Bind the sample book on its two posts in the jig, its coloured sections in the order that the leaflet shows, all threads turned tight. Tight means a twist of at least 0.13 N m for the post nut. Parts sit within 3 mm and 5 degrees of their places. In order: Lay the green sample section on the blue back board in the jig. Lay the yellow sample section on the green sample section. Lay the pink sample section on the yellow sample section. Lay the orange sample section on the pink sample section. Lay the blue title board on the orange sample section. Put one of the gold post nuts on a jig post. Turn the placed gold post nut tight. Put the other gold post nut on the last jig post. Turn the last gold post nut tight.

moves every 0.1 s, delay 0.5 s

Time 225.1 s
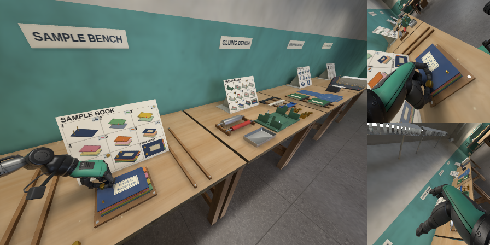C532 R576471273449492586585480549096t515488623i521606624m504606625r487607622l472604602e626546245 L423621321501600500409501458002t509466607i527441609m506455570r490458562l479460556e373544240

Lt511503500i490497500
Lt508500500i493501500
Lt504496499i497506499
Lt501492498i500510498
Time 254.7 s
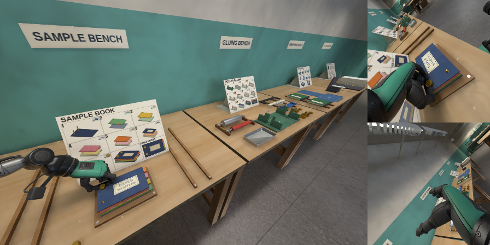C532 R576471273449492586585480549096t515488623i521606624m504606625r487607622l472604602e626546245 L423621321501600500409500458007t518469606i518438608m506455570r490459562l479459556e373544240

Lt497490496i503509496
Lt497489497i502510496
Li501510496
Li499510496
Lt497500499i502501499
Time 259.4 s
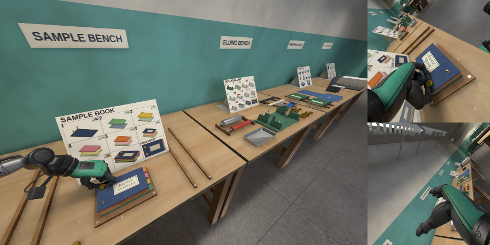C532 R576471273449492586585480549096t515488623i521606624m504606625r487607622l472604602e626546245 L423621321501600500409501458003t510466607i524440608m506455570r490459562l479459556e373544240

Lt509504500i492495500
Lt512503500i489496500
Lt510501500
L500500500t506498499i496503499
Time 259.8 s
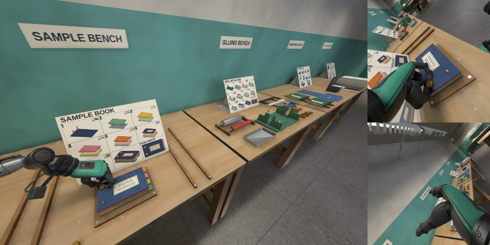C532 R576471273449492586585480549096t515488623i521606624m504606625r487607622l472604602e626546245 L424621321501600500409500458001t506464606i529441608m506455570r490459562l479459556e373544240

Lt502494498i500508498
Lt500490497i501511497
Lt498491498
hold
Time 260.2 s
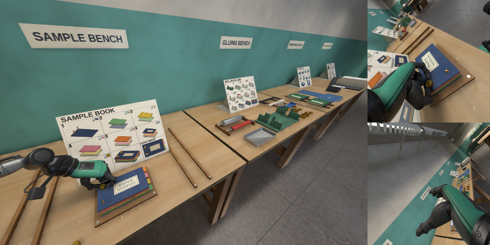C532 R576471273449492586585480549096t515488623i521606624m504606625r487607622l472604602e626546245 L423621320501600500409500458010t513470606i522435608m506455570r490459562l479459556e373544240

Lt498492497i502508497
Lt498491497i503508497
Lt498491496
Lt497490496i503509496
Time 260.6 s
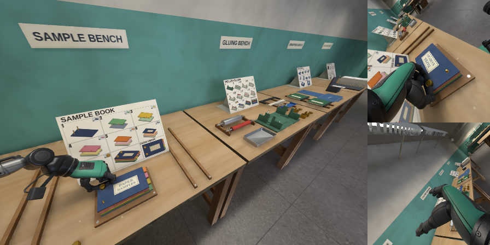C532 R576471273449492586585480549096t515488623i521606624m504606625r487607622l472604602e626546245 L423621320501600500409501458006t518469606i518439607m506455570r490459562l479459556e373544240

Lt498490496i503510496
Lt498489496
hold
Lt497501501i502501500
Lt497506502i504498500
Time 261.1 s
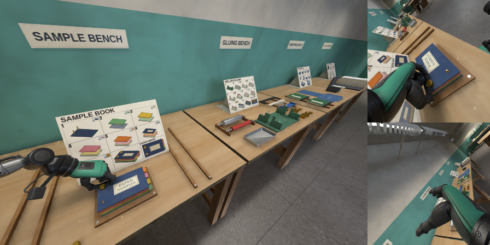C532 R576471273449492586585480549096t515488623i521606624m504606625r487607622l472604602e626546245 L423621321501600500409501458005t514467607i520439608m506455570r490459562l479459556e373544240

Lt497507502i504497500
Lt501505500i500496499
Lt507504500i494495500
Lt511504500i489495500
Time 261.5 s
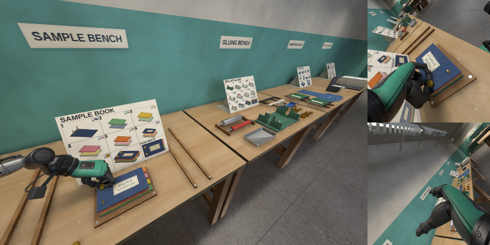C532 R576471273449492586585480549096t515488623i521606624m504606625r487607622l472604602e626546245 L424621321501600500409501458000t508461605i526442608m506455570r490459562l479459556e373544240

Lt512503500i490497500
Lt507500499i494501499
Lt503495498i498507498
Lt501491497i501510497
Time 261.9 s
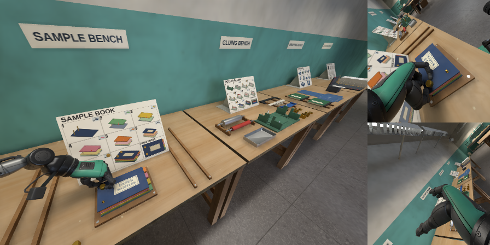C532 R576471273449492586585480549096t515488623i521606624m504606625r487607622l472604602e626546245 L423621321501600500409500458005t505467607i530439608m506455570r490459562l479459556e373544240

Lt499491498i502510498
hold
Lt498492497i502508497
Lt498491496
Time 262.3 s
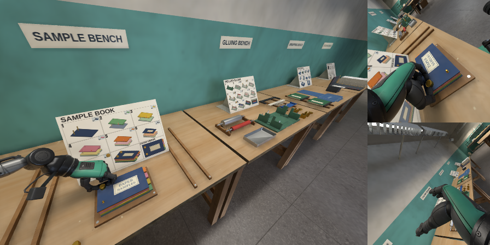C532 R576471273449492586585480549096t515488623i521606624m504606625r487607622l472604602e626546245 L423621320501600500409500458010t518471606i518435608m506455570r490459562l479459556e373544240

Lt497491496i503508496
Lt497490496i503509496
Lt497490496i503509496
Lt498489497i501510496
Li500510496
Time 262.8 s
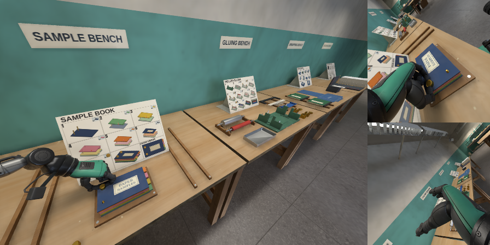C532 R576471273449492586585480549096t515488623i521606624m504606625r487607622l472604602e626546245 L423621321501600500409501458006t517468607i519439608m506455570r490459562l479459556e373544240

Lt497498500i503503500
Lt497502500i504500499
Lt496505500i504497499
Lt499504500i501496499
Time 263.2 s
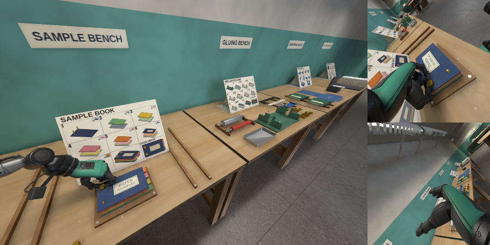C532 R576471273449492586585480549096t515488623i521606624m504606625r487607622l472604602e626546245 L423621321501600500409501458004t512467607i523440608m506455570r490459562l479459556e373544240

Lt504504500i496495500
Lt510504500i491495500
Lt512503500i489496500
Lt509501500i492500500
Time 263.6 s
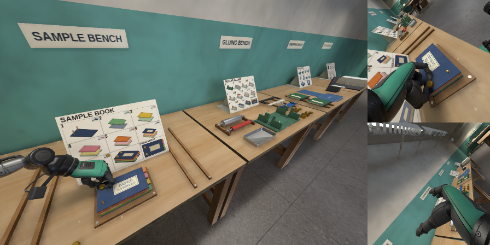C532 R576471273449492586585480549096t515488623i521606624m504606625r487607622l472604602e626546245 L424621321501600500409500458000t507464607i528441609m506455570r490459562l479459556e373544240

Lt505497499i497505499
Lt502493498i500509498
Lt501490497i502510497
Lt498492497i501508497
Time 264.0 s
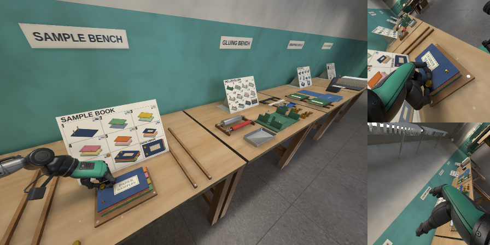C532 R576471273449492586585480549096t515488623i521606624m504606625r487607622l472604602e626546245 L423621320501600500409500458008t509469606i525436608m506455570r490459562l479459556e373544240

Lt498492497i501508497
Lt498492497i502508497
Lt498491497i503508497
Lt497491496i503509496
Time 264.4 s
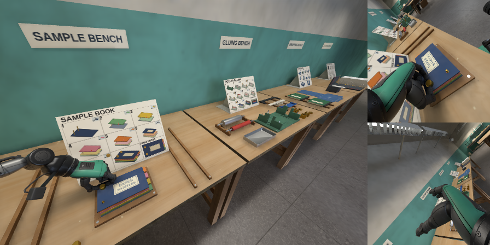C532 R576471273449492586585480549096t515488623i521606624m504606625r487607622l472604602e626546245 L423621321501600500409500458007t518469606i518438607m506455570r490459562l479459556e373544240

Lt497490496i503509496
Lt498489496i503510496
hold
Lt501491497
Lt497502501i502500500
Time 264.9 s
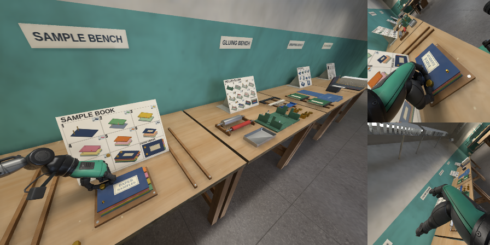C532 R576471273449492586585480549096t515488623i521606624m504606625r487607622l472604602e626546245 L423621321501600500409501458005t515468607i520439608m506455570r490459562l479459556e373544240

Lt496505501i503498500
Lt497506501i503497500
Lt502505500i499496500
Lt508504500i493495500
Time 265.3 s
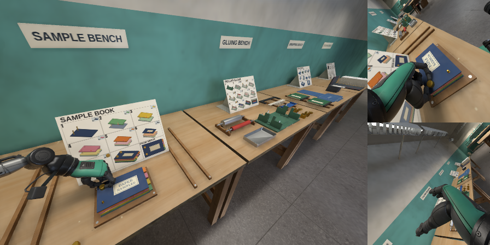C532 R576471273449492586585480549096t515488623i521606624m504606625r487607622l472604602e626546245 L423621321501600500409501458000t509463606i527442608m506455570r490459562l479459556e373544240

Lt512504500i489495500
Lt511502500i491498500
Lt506499499i495502499
Lt502494498i499507498
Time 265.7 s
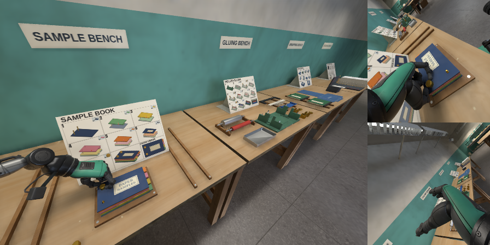C532 R576471273449492586585480549096t515488623i521606624m504606625r487607622l472604602e626546245 L423621321501600500409500458004t505467607i530439608m506455570r490459562l479459556e373544240

Lt501491497i501510497
Lt499491497i501509497
hold
Lt498492498i502508497
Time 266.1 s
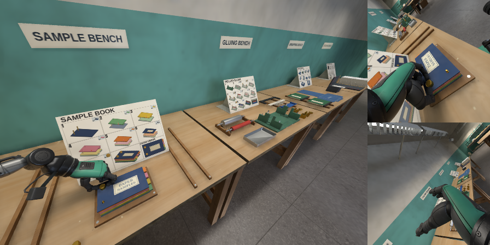C532 R576471273449492586585480549096t515488623i521606624m504606625r487607622l472604602e626546245 L423621320501600500409500458010t517471606i519435608m506455570r490459562l479459556e373544240

Lt498491497
Lt497491497i504509497
Lt497490496
Li503509496
Lt499489496i501510495
hold
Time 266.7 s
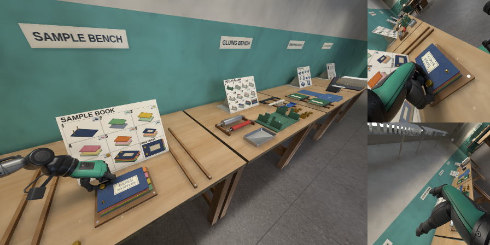C532 R576471273449492586585480549096t515488623i521606624m504606625r487607622l472604602e626546245 L423621321501600500409501458006t517468607i518439608m506455570r490459562l479459556e373544240

Lt496498499i502502499
Lt496502500i503499500
Lt496504500i503498500
Lt500504500i501496499
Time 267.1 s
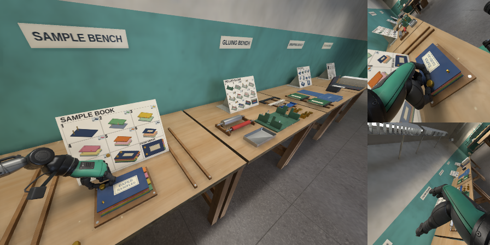C532 R576471273449492586585480549096t515488623i521606624m504606625r487607622l472604602e626546245 L423621321501600500409501458004t512467607i524440609m506455570r490459562l479459556e373544240

Lt505504500i495495499
Lt511504500i490495500
Lt512503500i489497500
Lt508500500i493500500
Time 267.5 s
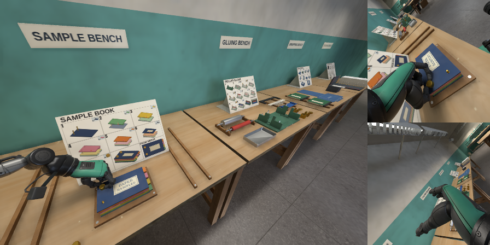C532 R576471273449492586585480549096t515488623i521606624m504606625r487607622l472604602e626546245 L424621321501600500409500458001t507464606i528441608m506455570r490459562l479459556e373544240

L500500500t504496499i498505499
Lt501492498i501510498
Lt501490497i502510497
Lt498492497i501508497
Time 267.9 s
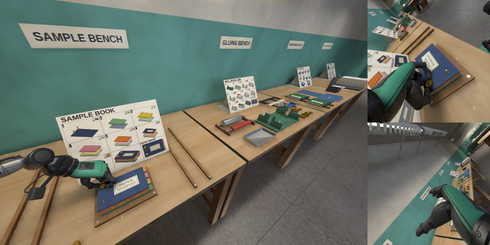C532 R576471273449492586585480549096t515488623i521606624m504606625r487607622l472604602e626546245 L423621320501600500409500458009t510469606i524435608m506455570r490459562l479459556e373544240

hold
Lt497492497i502508497
Lt497491497i503508497
Li504509497
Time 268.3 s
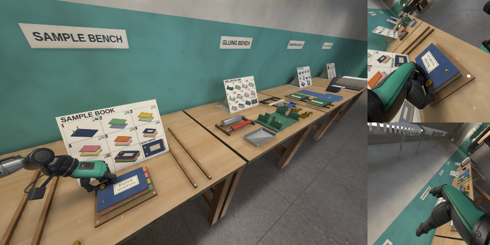C532 R576471273449492586585480549096t515488623i521606624m504606625r487607622l472604602e626546245 L423621321501600500409500458007t518469606i518438607m506455570r490459562l479459556e373544240

Lt498490496i503509496
Lt499490496i502509496
Lt499489496i501510496
hold
Lt497502500i503500499
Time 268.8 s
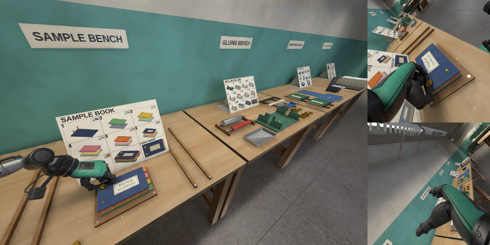C532 R576471273449492586585480549096t515488623i521606624m504606625r487607622l472604602e626546245 L423621321501600500409501458005t514468607i519439608m506455570r490459562l479459556e373544240

Lt496506501i503497500
Lt497507501
Lt503505501i498495500
Lt509504500i492495500
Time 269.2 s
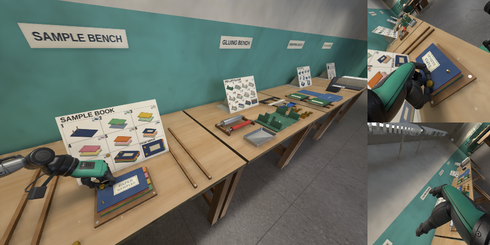C532 R576471273449492586585480549096t515488623i521606624m504606625r487607622l472604602e626546245 L423621321501600500409501458000t509464606i525441608m506455570r490459562l479459556e373544240

Lt512503500i488495500
Lt510502500i491498500
Lt506498499i496503499
Lt502494498i500509498
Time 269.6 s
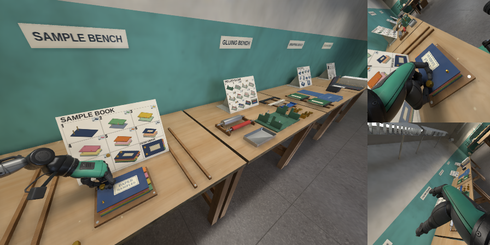C532 R576471273449492586585480549096t515488623i521606624m504606625r487607622l472604602e626546245 L423621321501600500409500458004t505466606i529440608m506455570r490459562l479459556e373544240

Lt501490497i502511497
Lt499491497
Lt498492498i501508497
Li502508496
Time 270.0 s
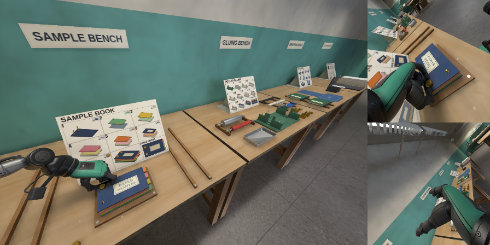C532 R576471273449492586585480549096t515488623i521606624m504606625r487607622l472604602e626546245 L423621320501600500409500458010t516470606i519434608m506455570r490459562l479459556e373544240

Lt497491496
Lt497491496i503508496
Lt497490496i503509496
Lt498490496i503510496
Lt499490497
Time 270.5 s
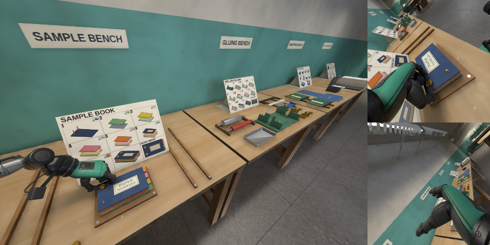C532 R576471273449492586585480549096t515488623i521606624m504606625r487607622l472604602e626546245 L423621321501600500409501458006t517468607i518439608m506455570r490459562l479459556e373544240

Lt501491497
Lt498502501i503501500
Lt496506501i504498500
Li504497500
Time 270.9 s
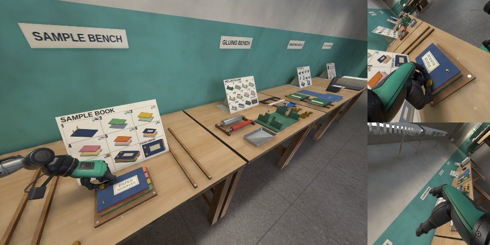C532 R576471273449492586585480549096t515488623i521606624m504606625r487607622l472604602e626546245 L423621321501600500409501458004t512467607i521439608m506455570r490459562l479459556e373544240

Lt501505500i500496499
Lt507504500i494495500
Lt511504500i489495500
Lt511503500i490497500
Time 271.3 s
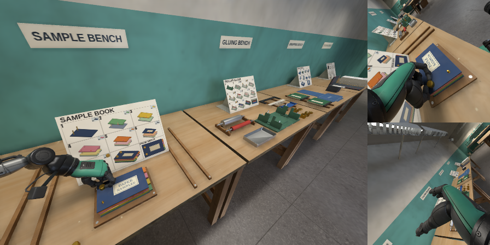C532 R576471273449492586585480549096t515488623i521606624m504606625r487607622l472604602e626546245 L424621321501600500409500458000t508461605i526442608m506455570r490459562l479459556e373544240

Lt507499500i494501500
Lt503495499i499507499
Lt501491498i501510498
Lt499491497i502510497
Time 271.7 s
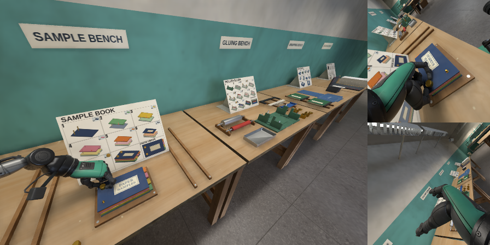C532 R576471273449492586585480549096t515488623i521606624m504606625r487607622l472604602e626546245 L423621321501600500409500458007t508468606i527437608m506455570r490459562l479459556e373544240

hold
Lt498492497
hold
Lt497491496i502508496
